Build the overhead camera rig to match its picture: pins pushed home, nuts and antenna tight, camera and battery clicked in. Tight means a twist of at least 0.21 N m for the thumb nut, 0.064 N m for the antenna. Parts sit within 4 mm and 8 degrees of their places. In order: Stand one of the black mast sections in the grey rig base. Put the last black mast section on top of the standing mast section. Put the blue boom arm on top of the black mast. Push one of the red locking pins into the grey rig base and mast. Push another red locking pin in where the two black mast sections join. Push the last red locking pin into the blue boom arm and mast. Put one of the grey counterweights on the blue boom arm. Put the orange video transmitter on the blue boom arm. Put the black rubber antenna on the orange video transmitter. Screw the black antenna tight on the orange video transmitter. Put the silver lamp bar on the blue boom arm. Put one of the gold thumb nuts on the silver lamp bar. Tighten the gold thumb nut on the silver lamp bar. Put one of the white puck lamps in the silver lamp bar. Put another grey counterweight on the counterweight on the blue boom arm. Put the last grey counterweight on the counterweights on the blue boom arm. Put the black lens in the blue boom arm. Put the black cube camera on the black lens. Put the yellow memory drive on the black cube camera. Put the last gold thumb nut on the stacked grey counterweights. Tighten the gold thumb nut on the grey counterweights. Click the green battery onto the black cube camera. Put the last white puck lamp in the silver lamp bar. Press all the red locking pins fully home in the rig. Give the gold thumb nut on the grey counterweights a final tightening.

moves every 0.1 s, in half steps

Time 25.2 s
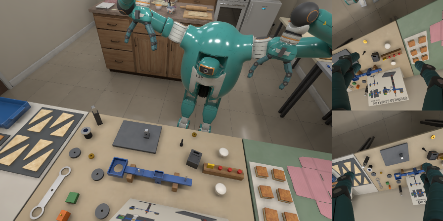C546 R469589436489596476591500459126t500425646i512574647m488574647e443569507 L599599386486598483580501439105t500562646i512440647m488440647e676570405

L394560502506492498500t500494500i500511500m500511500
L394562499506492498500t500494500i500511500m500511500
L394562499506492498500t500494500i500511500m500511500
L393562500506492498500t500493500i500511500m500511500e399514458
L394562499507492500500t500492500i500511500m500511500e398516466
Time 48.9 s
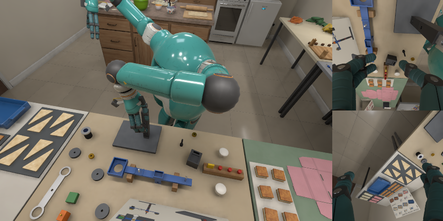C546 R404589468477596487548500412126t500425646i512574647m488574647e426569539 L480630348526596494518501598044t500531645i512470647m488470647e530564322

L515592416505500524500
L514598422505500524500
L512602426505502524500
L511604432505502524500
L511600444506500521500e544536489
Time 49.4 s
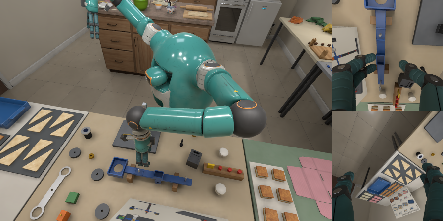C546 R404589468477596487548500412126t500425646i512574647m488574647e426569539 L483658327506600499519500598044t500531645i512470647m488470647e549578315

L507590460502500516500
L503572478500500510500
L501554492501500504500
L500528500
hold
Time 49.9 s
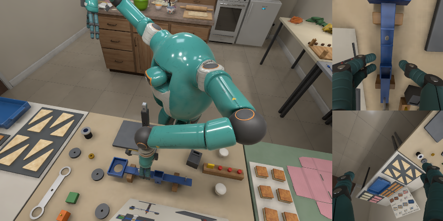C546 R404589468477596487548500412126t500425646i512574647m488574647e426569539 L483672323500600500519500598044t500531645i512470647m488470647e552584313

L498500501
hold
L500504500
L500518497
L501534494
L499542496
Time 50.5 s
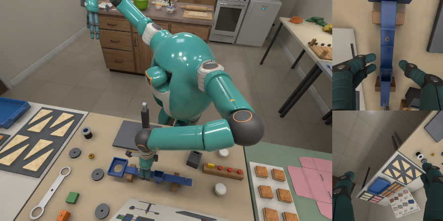C546 R404589468477596487548500412126t500425646i512574647m488574647e426569539 L483676322500600500519500598044t500531645i512470647m488470647e551586313

L499542498t500496500i500505500m500505500
L500540500t500495500m500506500
L503534500i500505500
L500520500t500495500i500505500m500506500
Lt500496500i500505500m500506500
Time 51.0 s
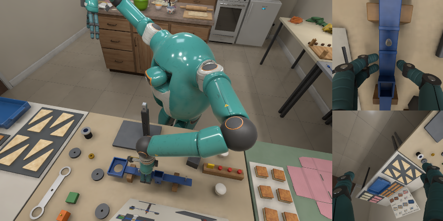C546 R404589468477596487548500412126t500425646i512574647m488574647e426569539 L483685322500600500519500598033t500525645i512475647m488476647e548590312

Lt500496500i500505500m500506500
Lt500496500i500505500m500501499
Lt500496499i500503499m500505498
Lt500488496i500510497m500512496
L500496500t500480492i500516494m500518494
L500472500t500478490i500518493m500520493
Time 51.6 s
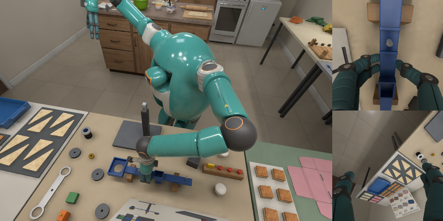C546 R404589468477596487548500412126t500425646i512574647m488574647e426569539 L484685322500600500519500598025t500522645i512480647m488480647e548590312

L498444501t500477490i500518493e515470506
L495426506m500519493
L492418516
L484412532
L475404546
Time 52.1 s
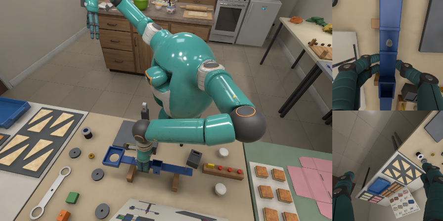C546 R404589468477596487548500412126t500425646i512574647m488574647e426569539 L481664327499600500519500598024t500521645i512480646m488480647e551582314

L471400562
L469396568e468456514
L467394569499498498500e460452517
L467394567e459454518
L466394568e457452522
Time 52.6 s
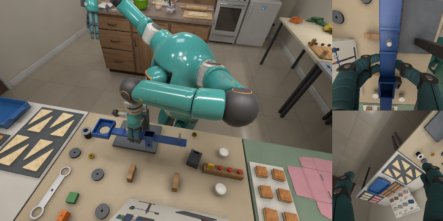C546 R404589468477596487548500412126t500425646i512574647m488574647e426569539 L472636345500600500518500598024t500521645i512480646m488480647e543571317

L466394568e455452526
L466394568e456450531
L469398568e453452535
L467410567e452456536
L470430560
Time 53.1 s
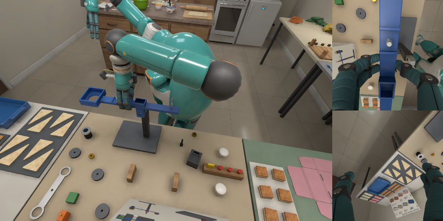C546 R404589468477596487548500412126t500425646i512574647m488574647e426569539 L464610364500600500518500598024t500521645i512480646m488480647e530558326

L481480539
L494518515
L501526502
L502510499
hold
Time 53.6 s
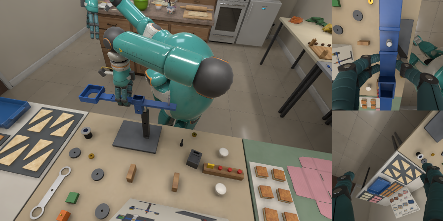C546 R404589467477596487548500412126t500425646i512574647m488574647e426569539 L462612367500600500518500598024t500521645i512480646m488480647e525557328

hold
L506498525
L512500553
L515500566
L515500564501500502500
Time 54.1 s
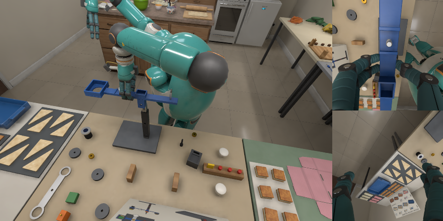C546 R404589468477596487548500412126t500425646i512574647m488574647e426569539 L464613378500600500518500598024t500521645i512480646m488480647e523555330

L511506544
L506514521
L501518504
L500518500
L501526502
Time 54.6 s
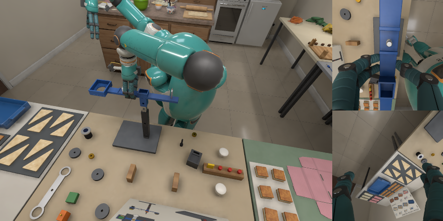C546 R404589468477596487548500412126t500425646i512574647m488574647e426569539 L465617382500600500518500598024t500521645i512480646m488480647e520555331

L501534502e493508498
L501536502e493508498
L500530500e492510499
L500522500e496508498
L501516502e498506497
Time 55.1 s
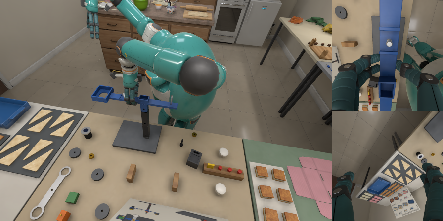C546 R404588468477596487548500412126t500425646i512574647m488574647e426569539 L465626382500600500518500598024t500521645i512480646m488480647e518558330

Le499502498
L500502500
hold
hold
L502500499t500482493i500514495m500514495
L500498500t500494498i500505499m500505499
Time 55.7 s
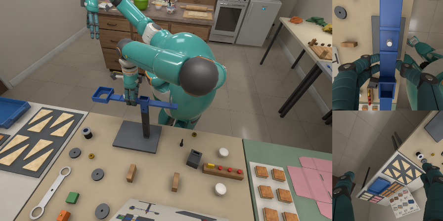C546 R404589468477596487548500412126t500425646i512574647m488574647e426569539 L465627382500600500518500598024t500521645i512480646m488480647e518558330

Lt500501500i500499500m500499500
L501496502t500502500i500498500m500498500
Lt500503500i500497500m500497500
Lt500503500i500497500m500497500
Li500497500
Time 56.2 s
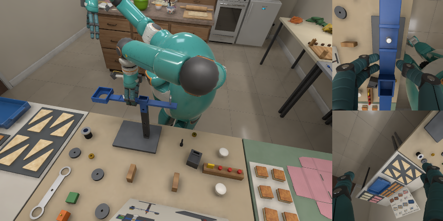C546 R404589468477596487548500412126t500425646i512574647m488574647e426569539 L466626383500600500518500598032t500526645i512476647m488476647e518558330

Lm500497500
hold
L500496500t500501500
L500470500i500499500
L500440500
L499416498
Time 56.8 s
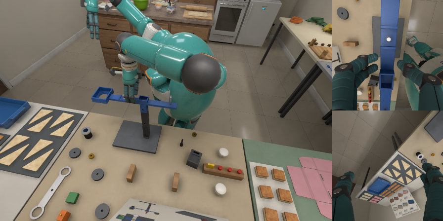C546 R404589468477596487548500412126t500425646i512574647m488574647e426569539 L466620383499600500518500598036t500527645i512474647m488474647e520556331

L499412498
L500446500
L500488500
hold
hold
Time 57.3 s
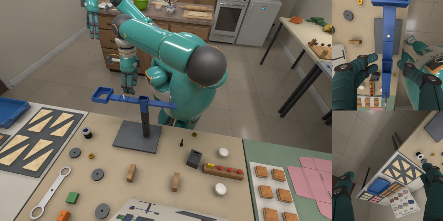C546 R404589468477596487548500412126t500425646i512574647m488574647e426569539 L466609382500600501518500598036t500527645i512474647m488474647e522553332

hold
hold
B497500502
B489499506
B477498512
B465496518
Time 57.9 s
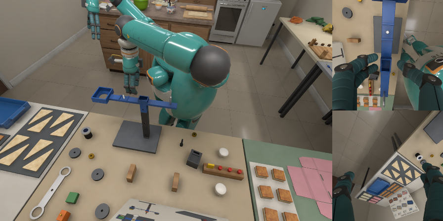C546 R406589468477597487550500413126t500425646i512574647m488574647e428569540 L469609384500600501516499599036t500527645i512474647m488474647e527553335

B454495524
B446494529
B440493533
B437492534
B435492535
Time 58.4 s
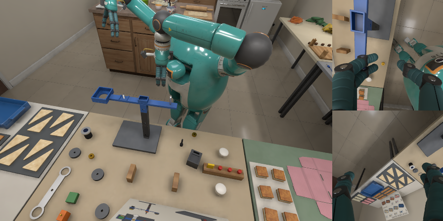C546 R427589476479596485559500419126t500425646i512574647m488574647e440569550 L499609399500600501505499600036t500527645i512474647m488474647e561553357

B437492534
B441493532
B447494529
B454495525
B464496519
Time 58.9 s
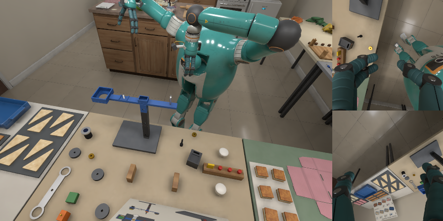C546 R447589486480596482568500427126t500425646i512574647m488574647e451569561 L527609419499600500494500600036t500527645i512474647m488474647e593553383

B475497513
B488499507
hold
hold
hold
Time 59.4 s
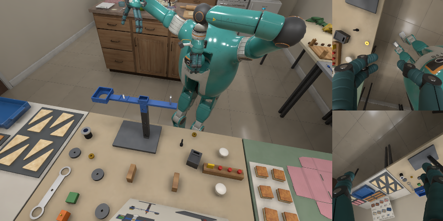C546 R451589488481596482570500428126t500425646i512574647m488574647e453569563 L532609422500600500491500600036t500527645i512474647m488474647e600553389

hold
hold
hold
hold
hold
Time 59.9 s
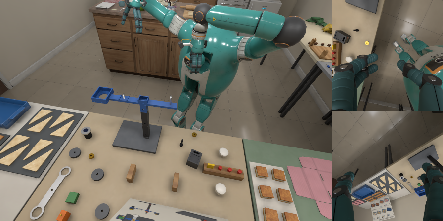C546 R451589488481596482570500428126t500425646i512574647m488574647e453569563 L533609423500600500491500600036t500527645i512474647m488474647e600553389

hold
L503502498t500499500i500502500m500502500
L512514479500498500500t500495500i500506499m500506499
L522530456500496500500i500506500
L534546432500496500500t500495500i500505500m500505500
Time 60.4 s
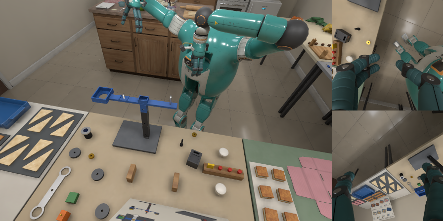C546 R451589489481596481570500428126t500425646i512574647m488574647e453569563 L535612418500600500490500599029t500524645i512478646m488478646e604555387

L542556416500494500500t500497499i500502499m500503499
L546562411500494500500t500491497i500507498m500507498
L547562410500494500500t500498500i500502500m500502500
L547562410499494498500t500495499i500505499m500504499e564536489
L546562408499492498500t500504502i500497501m500497501e558532494
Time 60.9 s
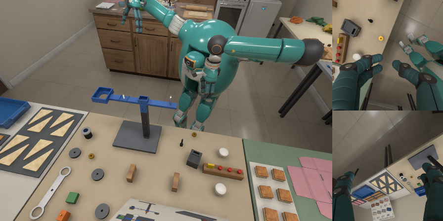C546 R451589489481596481570500428126t500425646i512574647m488574647e453569563 L547628394500600501484499599017t500517644i512483646m488483646e621567381

L545562409498492501500e552534496
L546564408500494500500i500497501m500497501e548534497
L546562408500494500500
L547564410497494500500
L546564411497494500500
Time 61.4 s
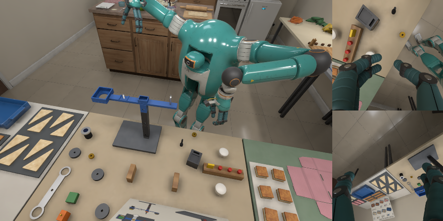C546 R451589489481596481570500428126t500425646i512574647m488574647e453569563 L560645369500600501478499598023t500521646i512481647m488481646e633576381

L545562409500494500500
L546562408500492500500
L546564408497492500500
L546564408497494500500e497524492
L544564412500494500500e487524490
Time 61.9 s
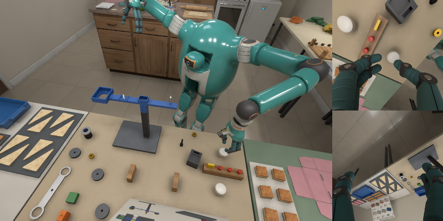C546 R451589489481596481570500428126t500425646i512574647m488574647e453569563 L573663344500600500472500596023t500521646i512481647m488481646e636583379

L538566427500494500500
L530568443
L516560468497498500500
L506548491
L500526500
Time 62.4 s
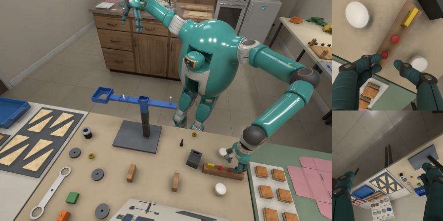C546 R451589488481596482570500428126t500425646i512574647m488574647e453569563 L579679332500600500469500595023t500521646i512481647m488481646e632591376

L498508501
hold
hold
L498512494
L496524491t500495500i500504500m500504500
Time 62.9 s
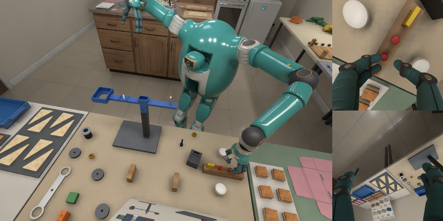C546 R451589489481596481570500428126t500425646i512574647m488574647e453569563 L579681331500600500469500595023t500521646i512481647m488481646e631592376

L497530492i500505500
L498526497t500495500i500505500m500505500
L500516500t500495500i500505500m500505500
Lt500495500i500505500m500505500
Lt500495500i500505500m500505500
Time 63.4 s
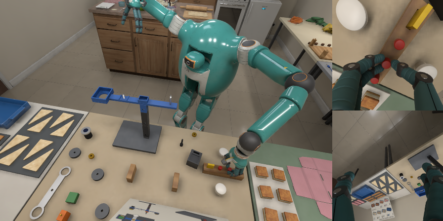C546 R451589489481596482570500428126t500425646i512574647m488574647e453569563 L579686330500600500469500595010t500514646i512487647m488486647e629595375

Lt500498499i500501499m500501499
Lt500494497i500504498m500504498
Lt500490495i500507497m500507497
L500496500t500489495i500508497m500508497
L500476500m500509497
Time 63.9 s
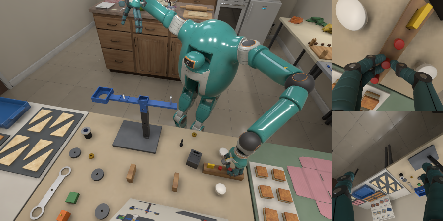C546 R451589488481596482570500428126t500425646i512574647m488574647e453569563 L579686330500600500469500595007t500512645i512488646m488487646e629595375

L500454500
L500438500
L500432500e510468507
L499440498e505470506
L499458498
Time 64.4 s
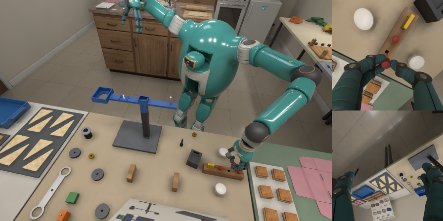C546 R451589489481596482570500428126t500425646i512574647m488574647e453569563 L579671330500600500469500595007t500512645i512488646m488487646e632588377

L502478499
hold
L500500500
R500500500
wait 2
B500499501
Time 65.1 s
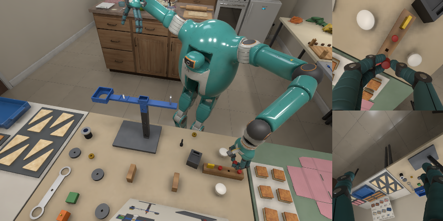C546 R451589489481596482570500428126t500425646i512574647m488574647e453569563 L579668330500600500469500595007t500512645i512488646m488487646e632587377

hold
hold
hold
hold
hold
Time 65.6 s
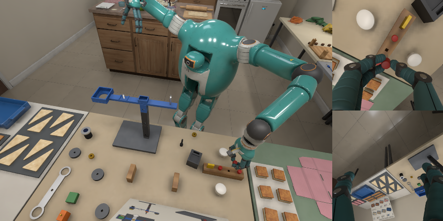C546 R451589488481596482570500428126t500425646i512574647m488574647e453569563 L579668331500600500469500595007t500512645i512488646m488487646e632587378

Le504512499
Le512524499
Le514530499
L500500500e512532499
Le510530500
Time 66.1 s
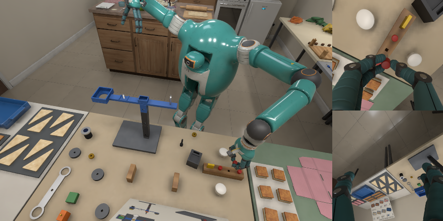C546 R451589488481596481570500428126t500425646i512574647m488574647e453569563 L579668331500600500469500595007t500512645i512488646m488487646e635593377

Le509532498
L500502500e507534500
Le507534500
L500496497e507532502
Le504538499
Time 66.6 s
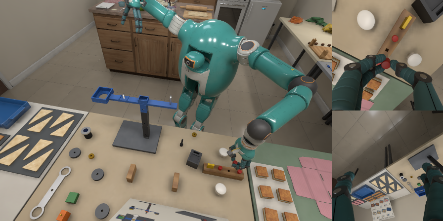C546 R451589488481596482570500428126t500425646i512574647m488574647e453569563 L579668331500600500469500595007t500512645i512488646m488487646e637602377

L499496498e504536502
L500502500499500498500e501540502
Le498538501
L500502500500500500500e498544501
Le497544502
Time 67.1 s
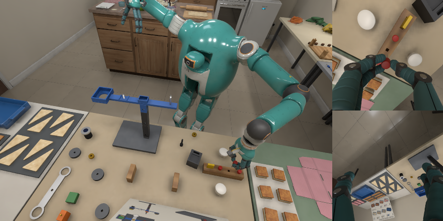C546 R451589488481596482570500428126t500425646i512574647m488574647e453569563 L579668331500600500469500595007t500512645i512488646m488487646e637612378

Le494544505
Le489546506
Le486548505
L500502500e485548506
Le482546506
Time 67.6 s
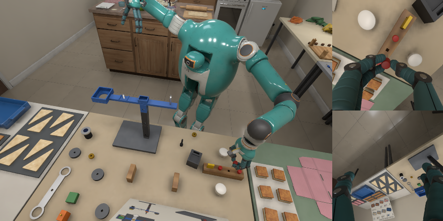C546 R451589488481596482570500428126t500425646i512574647m488574647e453569563 L579668331500600500469500595007t500512645i512488646m488487646e634625379

Le479546508
L500500500499498498500e474546509
Le472544509
L494500505497508500500
L480500517491528502500e508506504
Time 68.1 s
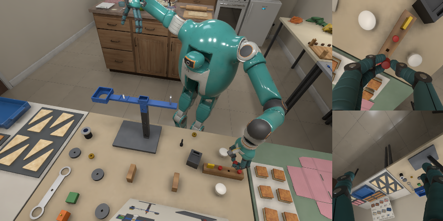C546 R451589488481596482570500428126t500425646i512574647m488574647e453569563 L578668331500600500471500596007t500512645i512488646m488487646e629636381

L464496529484548499500e527480500
L449498543480566497500e535456494
L444502552479576496500t500491497i500508497m500509496e530456493
L441500554478578494500e512474496
L439502553476578491500
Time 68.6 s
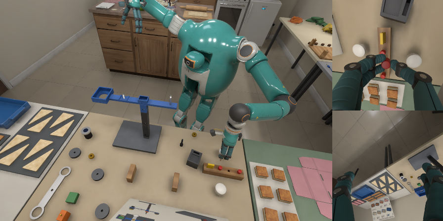C546 R451589489481596482570500428126t500425646i512574647m488574647e453569563 L565668342498598481529519594007t500512645i512489646m488488646e635628380

L439500553475578486500
L439500553474576482500
L439500553473576480500
L441500551473576478500
L443500550472572473500
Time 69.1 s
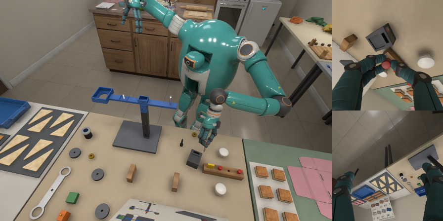C546 R451589488481596482570500428126t500425646i512574647m488574647e453569563 L549668355493591460586526544007t500512646i512489646m488488646e627628378

L441502551472570469500
L439502553471570467500
L441500551471568464500
L441500551469566461500
L441502551469562458500
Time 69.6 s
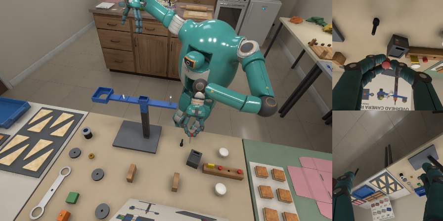C546 R451589488481596482570500428126t500425646i512574647m488574647e453569563 L533668368489580441597497478007t500512646i512489646m488488646e609627376

L441502551468560454500
L440502550467558452500
L441502551467558449500e397456512
L441504554468556447500e383422520
L441504551467552445500e372404536
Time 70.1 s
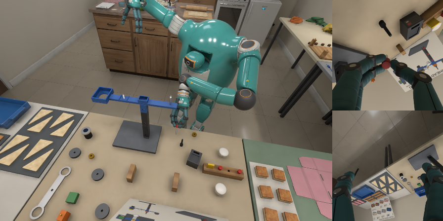C546 R451589488481596482570500428126t500425646i512574647m488574647e453569563 L517668381487565425560445442007t500512646i512489646m488488646e582617379

L443504550465548443500e379426552
L444504549466544441500e392460563
L444502549466542438500
L443504550465540436500
L441504549464538435500
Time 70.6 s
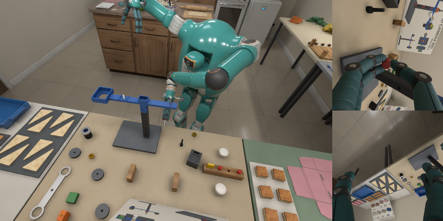C546 R451589488481596482570500428126t500425646i512574647m488574647e453569563 L501668394485546412494411455007t500512646i512489646m488488646e552605396

L441506549464534435500
L446508548464530432500
L449512545463528430500
L454518539463524430500
L459526535463522427500
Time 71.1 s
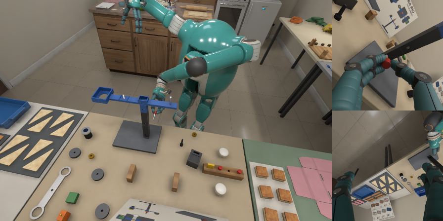C546 R451589488481596482570500428126t500425646i512574647m488574647e453569563 L486670406484525404432427493007t500512646i512489646m488488646e535607421

L469538528463518427500
L480554517462514426500
L488564504465510429500
L492566486467508435500e517598537
L494552472475506449500e525588506
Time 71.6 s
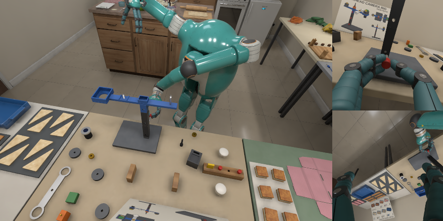C546 R451589489481596481570500428126t500425646i512574647m488574647e453569563 L480683408483504402402487516007t500512646i512489646m488488646e533626440

L495530459487502472500m500507497e522552483
L495508459e512520476
L498502477e504504482
hold
hold
